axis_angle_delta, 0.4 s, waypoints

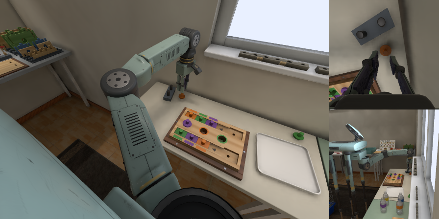R 762 268 79, -1 -1 -100, 97 -23 -1, 28. Base. Camera 224 43 514, 58 37 -73, 54 -84 0

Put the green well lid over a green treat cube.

position: 0.5 0.3 -4.3; rotation: 0.57 -0.82 0.04 0.7
base: 0.0 0.0 0.0
